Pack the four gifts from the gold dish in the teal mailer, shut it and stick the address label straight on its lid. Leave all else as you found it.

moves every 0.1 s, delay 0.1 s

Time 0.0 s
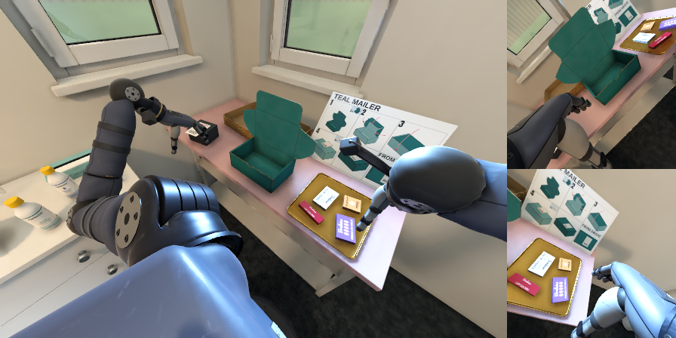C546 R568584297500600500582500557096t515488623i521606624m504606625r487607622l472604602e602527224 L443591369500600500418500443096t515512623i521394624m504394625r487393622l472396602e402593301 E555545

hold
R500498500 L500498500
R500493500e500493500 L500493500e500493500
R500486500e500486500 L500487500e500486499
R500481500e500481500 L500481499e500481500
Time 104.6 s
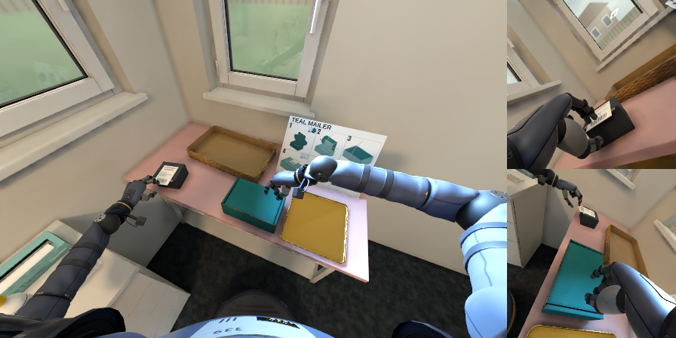C548 R522634334496599490422503563011t516546623i521597625m504549625r487565622l472568609e613575286 L389653359511574566488567427030t515476625i523431626m506431625r490460566l478461560e388614235 E502548

Rt499496501i500494500r500494500l500495500
Ri500494500r500494499l500495500
Rr500494499l500495500
Ri500495500r500494500l500495500
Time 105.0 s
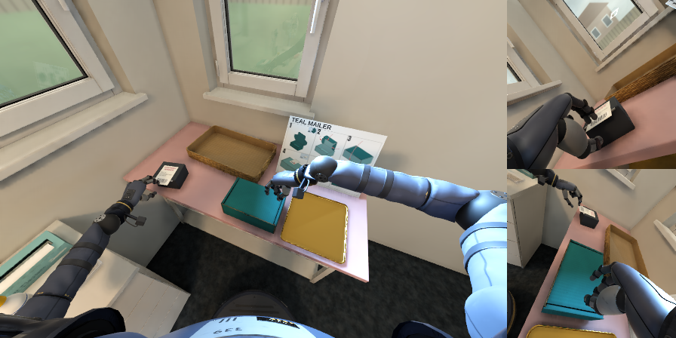C548 R522634334496599490422503563012t516543624i521590625m504550625r487557622l472562609e613575286 L389653359511574566488567427030t515476625i523431626m506431625r490460566l478461560e388614235 E502548

Ri500494500r500495500l500495500
Ri500494500l500495500
Ri500495500l500495500
Ri500495500
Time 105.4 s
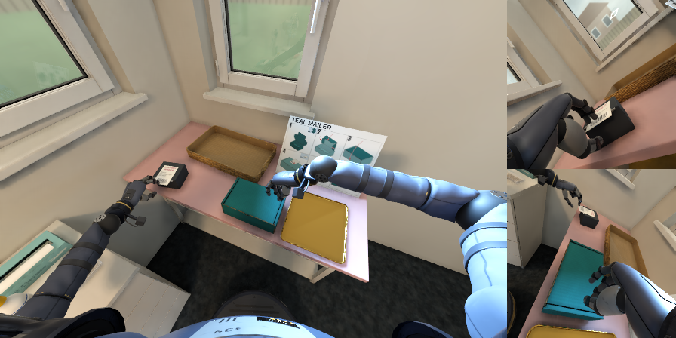C548 R522634334496599490422503563009t516542624i521583625m504550625r487552621l472556609e613575286 L389653359511574566488567427030t515476625i523431626m506431625r490460566l478461560e388614235 E502548

Ri500495500
Ri500495500
Ri500495500
Ri500495500
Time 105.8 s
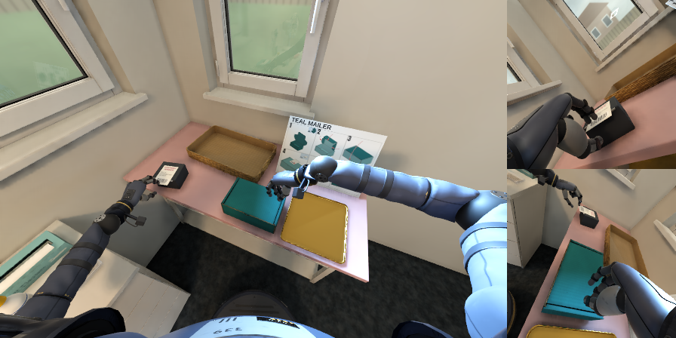C548 R522634334496599490422503563006t516542624i521577625m504550625r487552621l472553609e613575286 L389653359511574566488567427030t515476625i523431626m506431625r490460566l478461560e388614235 E502548

Ri500495500
Ri500495500
Ri500496500
Ri500495500 L501501504
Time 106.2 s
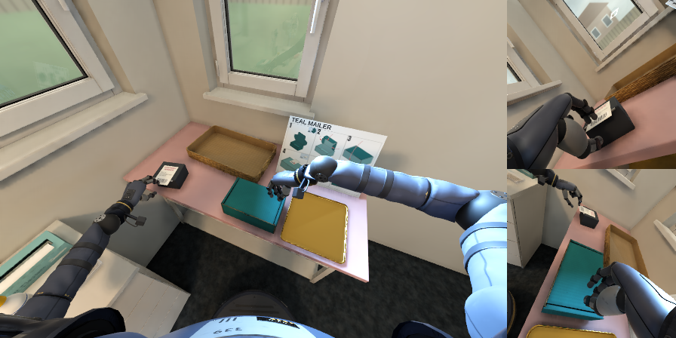C548 R522634334496599490422503563003t516542624i521571625m504550625r487552621l472553609e613575286 L389653359511574566488567427030t515476625i523431626m506431625r490460566l478461560e388614235 E502548

Ri500496500 L502502510
Ri500496500 L503502514
Ri500495500 L503503516
L503502516
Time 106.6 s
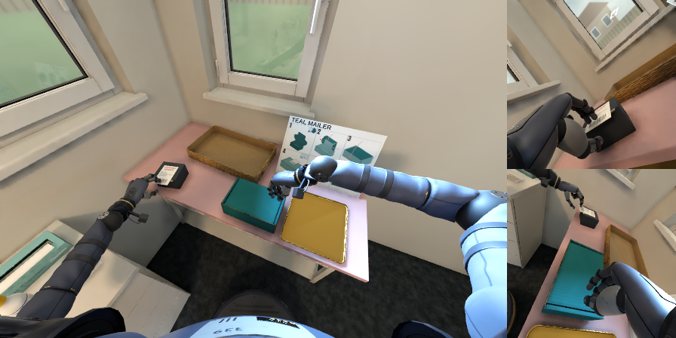C548 R522634334496599490422503563001t516542624i521566625m504550625r487552621l472553609e613575286 L390654364511574566488567427030t515476625i523431626m506431625r490460566l478461560e389615240 E502548

Ri500495500 L503501514
Ri500495500 L501500509
Ri500495500 L501500503
Ri500495500
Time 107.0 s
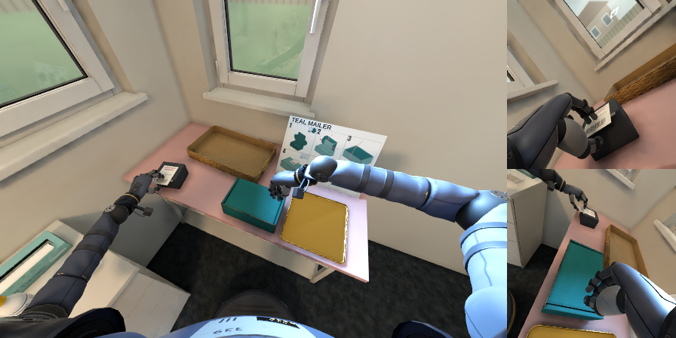C548 R522634334496599490422503563000t516542624i521560625m504550625r487552621l472553609e613575286 L391655369511574566488567427030t515476625i523431626m506431625r490460566l478461560e390615244 E502548

Ri500495500
Ri500495500
Ri500495500
Ri500497500
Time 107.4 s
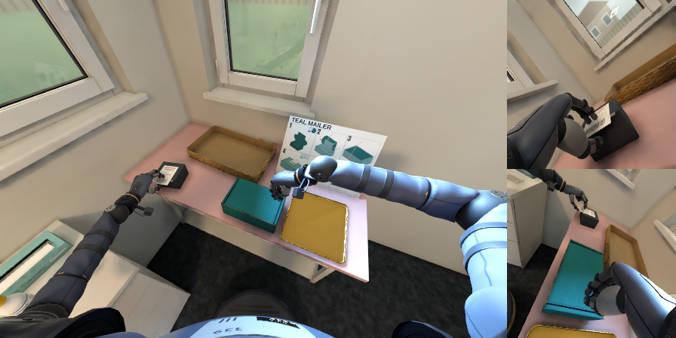C548 R522634334496599490422503563000t516542624i521555626m504550625r487552621l472553609e613575286 L391655369511574566488567427030t515476625i523431626m506431625r490460566l478461560e390615244 E502548

Rt500507497i500496498m500498499 L499500500
Rt501514495i500494497m500497498
Rt502518493i500492496m500496498
Rt501508498i500496499m500498500
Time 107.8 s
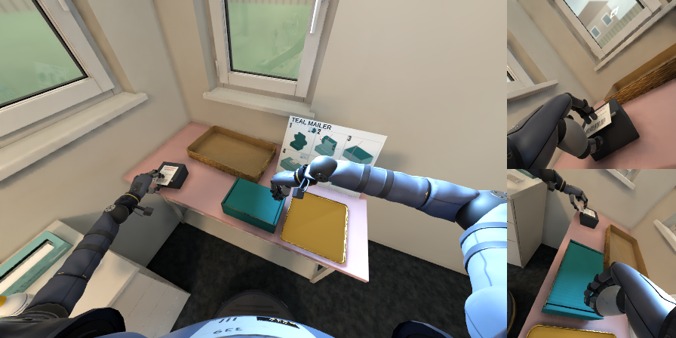C548 R522634334496599490422503563000t515544623i521554625m504550625r487552621l472553609e613575286 L391655369511574566488567427030t515476625i523431626m506431625r490460566l478461560e390616244 E502548

Rt500501500i500498499m501500500
Ri499498500 L500500499t500494500i500506500m500505500
hold
Rt500502499i500498499 L500500500i500506500m500505500
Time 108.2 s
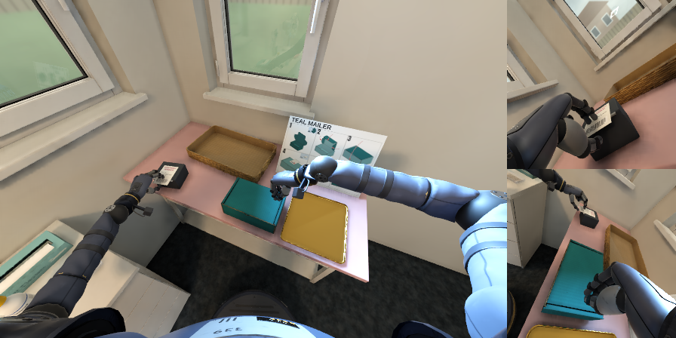C548 R522634334496599490422503563000t515544624i521555626m505550625r487552621l472553609e613575286 L391655369511574566488567427023t515472625i523435626m506434626r490460566l478461560e390616244 E502548

Lt500495500i500506500m500506500
Ri500498499 Lt500496500i500506500m500505500
Rt500503499 Lt500495500i500506500m500506500
Ri499497499 Lt500495500i500507500m500506500
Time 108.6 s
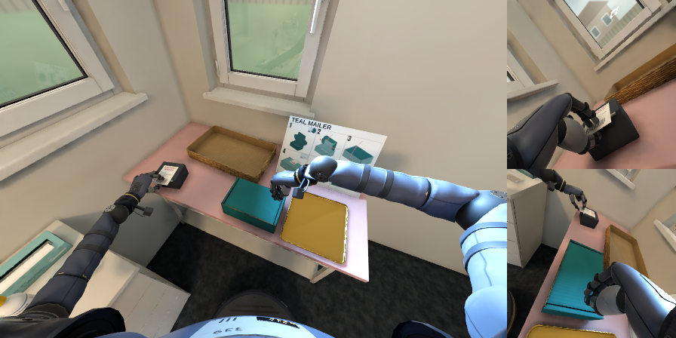C548 R522634334496599490422503563000t515544624i521555626m505550625r487552621l472553609e613575286 L391655369511574566488567427011t515467625i524442626m506441626r490460566l478461560e390616244 E502548

Lt500495500i500507500m500506500
Lt500496499i500501499m500501499
R500500500 Lt500493498i499504498m500504498r500500499l501500499
L500501500t501491497i499505497m500504497r500500497l501500497
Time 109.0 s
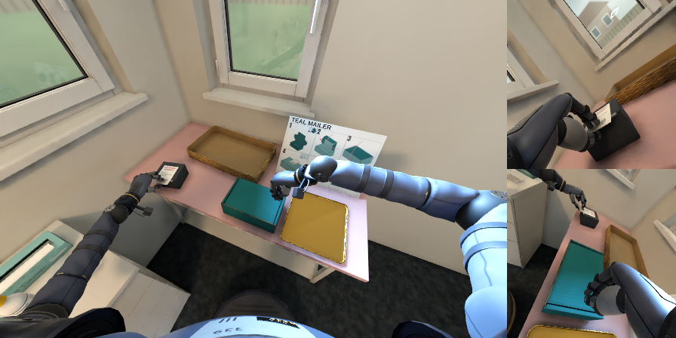C548 R522634334496599490422503563000t515544624i521554625m505550625r487552621l472553609e613575286 L391655369511574566488567427008t515466625i524444626m506442626r490460566l479461560e390616244 E502548

L500496500
L500491500r500500497
L500486500i499505499m500503499r500500497l500500498
L500482500t501496499i498506498m500503499r500500497l500500498
